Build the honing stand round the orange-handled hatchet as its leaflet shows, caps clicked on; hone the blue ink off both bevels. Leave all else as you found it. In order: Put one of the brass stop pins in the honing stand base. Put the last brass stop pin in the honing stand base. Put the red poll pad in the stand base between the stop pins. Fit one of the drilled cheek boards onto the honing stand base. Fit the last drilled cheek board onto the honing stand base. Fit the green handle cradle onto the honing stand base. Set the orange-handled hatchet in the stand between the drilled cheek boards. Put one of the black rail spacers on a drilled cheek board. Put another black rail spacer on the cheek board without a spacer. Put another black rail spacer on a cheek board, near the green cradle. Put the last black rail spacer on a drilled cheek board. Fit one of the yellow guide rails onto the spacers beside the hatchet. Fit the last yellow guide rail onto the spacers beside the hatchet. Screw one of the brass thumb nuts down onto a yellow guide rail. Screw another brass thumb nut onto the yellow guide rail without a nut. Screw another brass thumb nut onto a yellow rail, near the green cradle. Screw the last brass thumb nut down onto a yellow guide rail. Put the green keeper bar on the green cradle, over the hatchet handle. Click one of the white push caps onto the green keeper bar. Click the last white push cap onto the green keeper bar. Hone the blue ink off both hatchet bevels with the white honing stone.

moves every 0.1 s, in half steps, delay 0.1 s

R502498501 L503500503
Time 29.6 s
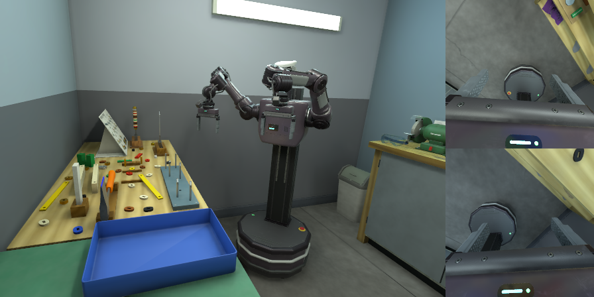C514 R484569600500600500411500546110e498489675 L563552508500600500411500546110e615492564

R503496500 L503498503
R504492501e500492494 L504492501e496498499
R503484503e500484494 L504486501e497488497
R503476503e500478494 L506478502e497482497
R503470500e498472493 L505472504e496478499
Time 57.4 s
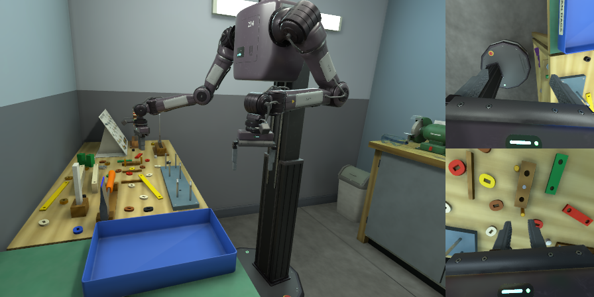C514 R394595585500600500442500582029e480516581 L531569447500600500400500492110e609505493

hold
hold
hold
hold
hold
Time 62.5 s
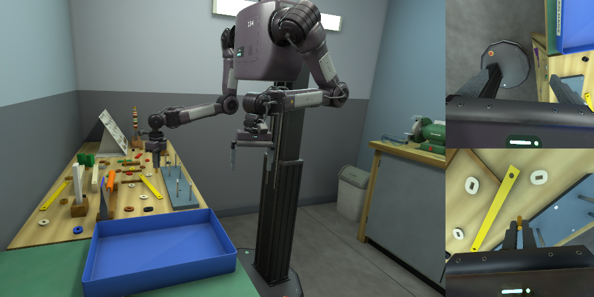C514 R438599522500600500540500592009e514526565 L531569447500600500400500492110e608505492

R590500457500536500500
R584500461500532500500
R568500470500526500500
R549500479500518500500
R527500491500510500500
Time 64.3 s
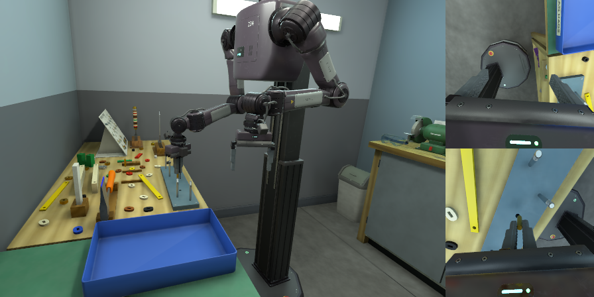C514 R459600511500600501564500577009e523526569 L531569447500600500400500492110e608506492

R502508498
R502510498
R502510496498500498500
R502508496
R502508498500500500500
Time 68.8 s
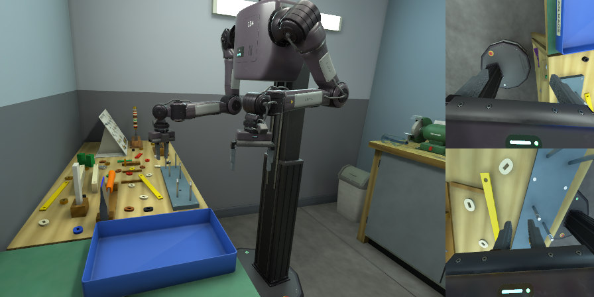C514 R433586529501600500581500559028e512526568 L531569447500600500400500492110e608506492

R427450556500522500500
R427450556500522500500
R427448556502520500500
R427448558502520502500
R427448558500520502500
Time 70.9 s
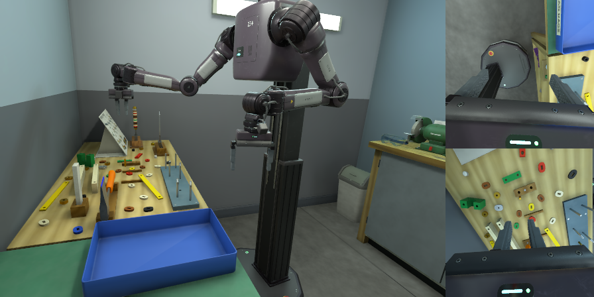C514 R375547573500600500600500508028e462506571 L531569447500600500400500492110e609505493

hold
hold
hold
R504498498 L502502498
R504506498e498508498 L502508498e498512498
R502516498e498518498 L502518500e498522498
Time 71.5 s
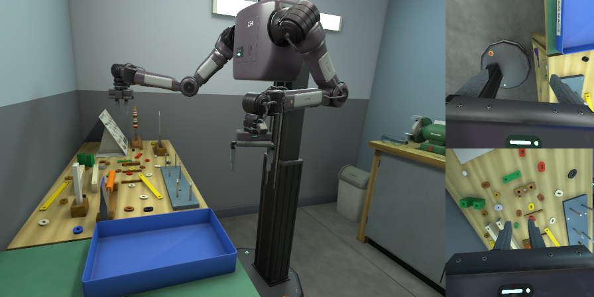C514 R375548573500600500600500508028e463507571 L530570447500600500400500492110e608506493

R502526500e498528500 L502528500e498532498
R502536500e498534498 L504538498e498540498
R504546498e498540498 L504548498e496544498
R504546498e498540498 L502550500e496546500
R502544500e498540498 L502546500e496544498
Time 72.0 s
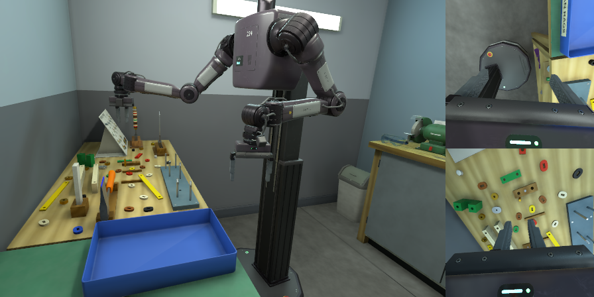C514 R375560573500600500600500508028e463517571 L531582447500600500400500492110e608516493

R502540500e498540498 L502540500e498542498
R504538498e498540498 L502540500e498542498
R504538498e498538498 L504540498e498544498
R502536498e498538500 L504538498e498544498
R502536498e498540500 L502538500e498544498
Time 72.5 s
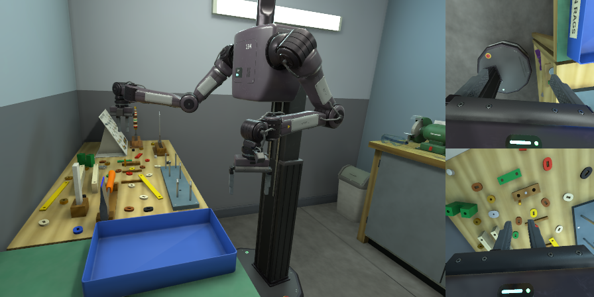C514 R375572573500600500600500508028e463528571 L531594447500600500400500492110e608528493

R502538500e498540500 L502540500e498544498
R504540500e498540500 L502542498e498544498
R504538500e498538500 L502542498e498544498
R502536498e498538500 L502540498e498542498
R502536498e498538500 L502538500e498542498
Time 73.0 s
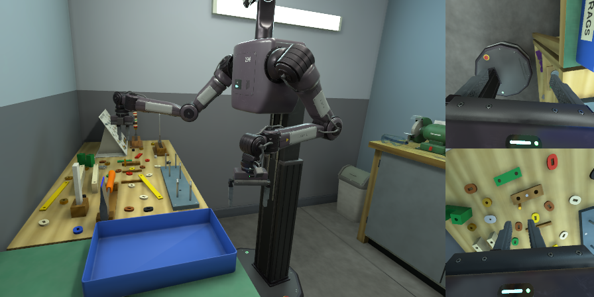C514 R375582573500600500600500508028e463539571 L531604447500600500400500492110e608539493

R502536498e498538500 L502538500e498542498
R502536500e498538500 L504538500e498542498
R504538500e498538500 L502540500e498544498
R504538500e498538500 L502540498e498544498
R502532498e498538500 L502534498e498542496
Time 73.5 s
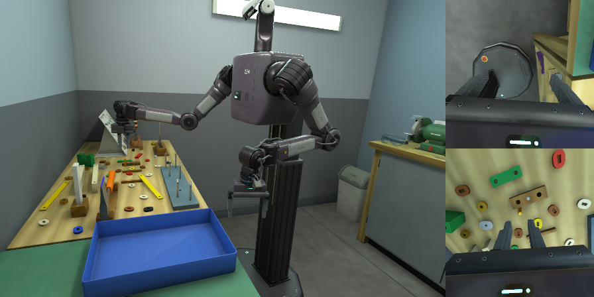C514 R375594573500600499600500508028e463551571 L531616447500600500400500492110e608550493

R502522498e496534502 L502524500e500540496
R502512500e496520502 L502514500e500524496
hold
hold
hold
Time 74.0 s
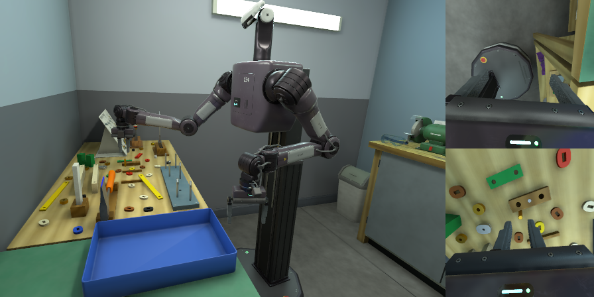C514 R375597573500600500600500508028e463555571 L531619447500600500400500492110e608555492

hold
R504524498
R506548498502502500500
R506550496
R504538498
R504532500
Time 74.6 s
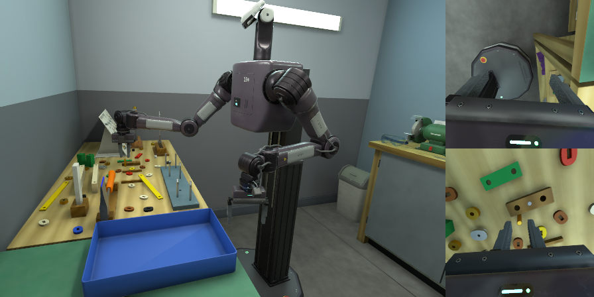C514 R376607572500600500600500507028e464557569 L530619447500600500400500492110e608555492

R504528500
R502516498
hold
hold
R504498500500500502472
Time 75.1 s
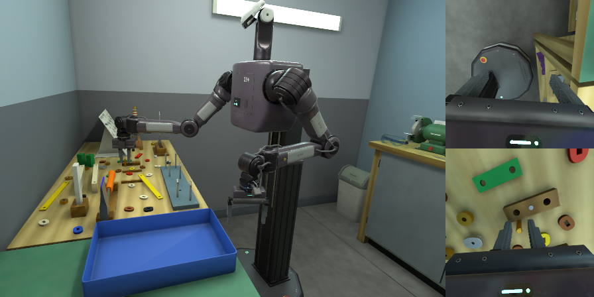C514 R376611572500600500600500507028e464557568 L530619447500600500400500492110e608555492

R504498500
R502498500500500500500
hold
hold
hold
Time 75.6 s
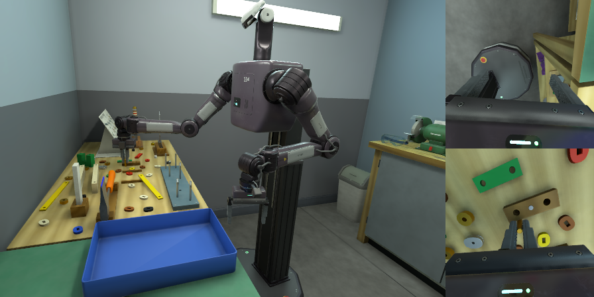C514 R376611572500600500600500507009e464557568 L531619447500600500400500492110e608555492

hold
hold
R504472498
R504448496
R513452489500496500500
R527472477500492500500
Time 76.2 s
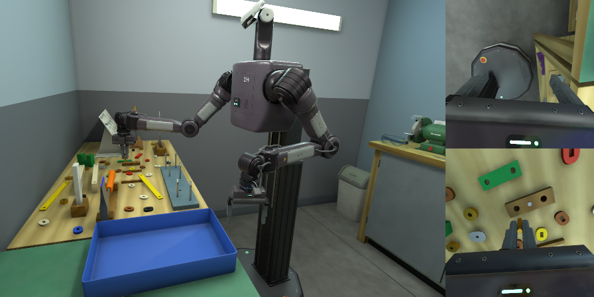C514 R377603571500600500600500509009e465558570 L530619447500600500400500492110e608555492

R548486461500488500500
R567494444500484500500
R578498432500482498500
R582500428500480498500
R582500426500478500500
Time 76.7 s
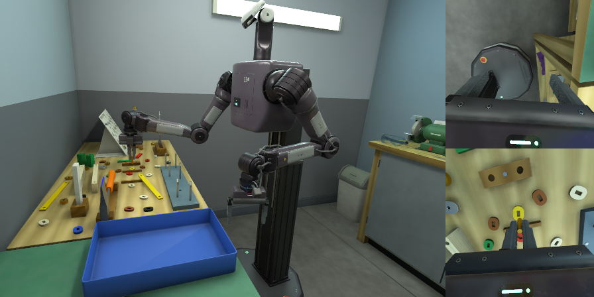C514 R397602554500600501597500526009e479567572 L531619447500600500400500492110e608555492

R582500426500478500500
R582498428500480498500
R582498428500480498500
R582500428500480500500
R582500426498478500500
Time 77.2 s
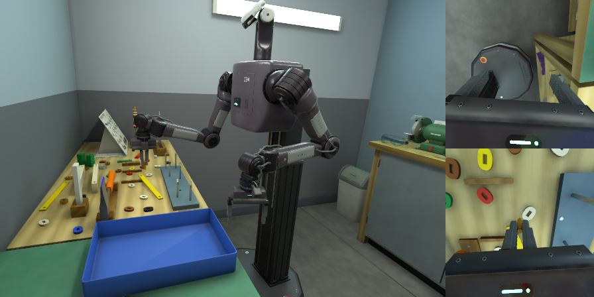C514 R419602534499600501590500545009e492572575 L531619447500600500400500492110e608555492

R584498426498478498500
R582498428500480498500
R582498430500480500500 L502498500
R582496428500478500500
R582498428498478500500
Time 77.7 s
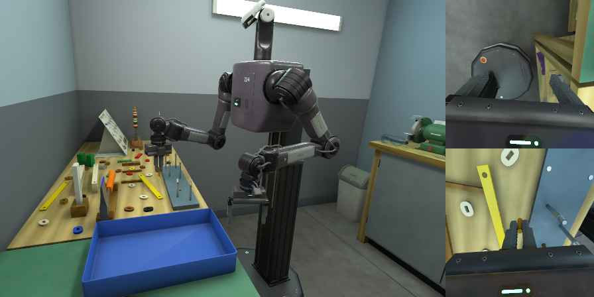C514 R439602516500600501580500560009e498574576 L531619447500600500400500492110e608555492

R582498428498480500500
R582498428500480498500
R576496432500480498500
R563498445498484500500
R546498462498488500500
